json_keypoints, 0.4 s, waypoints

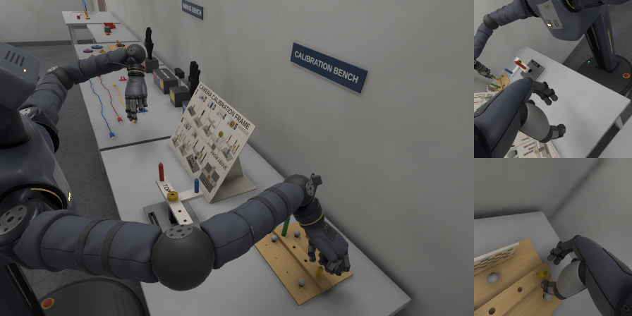R 650 -461 74, 0 0 -100, 50 -86 0, 37, tips 15 21 125, 24 72 126, 7 73 125, -10 40 66, -21 39 59. L 385 328 171, 0 0 -100, 35 94 0, 46, tips 15 -16 125, 24 -77 125, 6 -77 125, -10 -41 66, -21 -39 60. Base. Camera 191 -737 683, 44 70 -55, 87 -49 8
{"right": {"points": [650.4, -460.7, 194.3, 636.3, -436.0, 74.3, 664.7, -485.0, 74.3], "thumb": [15.0, 20.8, 124.6], "index": [24.0, 72.2, 125.7], "middle": [6.7, 72.7, 124.9], "ring": [-9.5, 40.5, 65.7], "little": [-21.4, 38.9, 59.4]}, "left": {"points": [385.0, 328.9, 291.2, 397.0, 359.2, 171.1, 373.7, 297.5, 171.3], "thumb": [14.6, -16.3, 124.7], "index": [24.0, -77.4, 125.1], "middle": [6.4, -77.2, 125.3], "ring": [-10.0, -40.5, 66.1], "little": [-21.1, -39.3, 59.6]}, "base": [0.0, 0.0, 0.000]}

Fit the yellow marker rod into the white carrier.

{"right": {"points": [650.4, -460.5, 166.6, 640.6, -443.4, 46.7, 660.3, -477.3, 46.6], "thumb": [15.1, 30.0, 124.5], "index": [23.5, 61.6, 125.6], "middle": [6.6, 64.7, 125.2], "ring": [-9.5, 40.5, 65.8], "little": [-21.5, 38.9, 59.4]}, "left": {"points": [385.2, 329.0, 291.0, 397.1, 359.3, 170.9, 373.9, 297.5, 171.2], "index": [24.0, -77.5, 125.1], "middle": [6.4, -77.1, 124.9], "ring": [-10.1, -40.8, 66.0], "little": [-21.4, -39.3, 58.9]}}
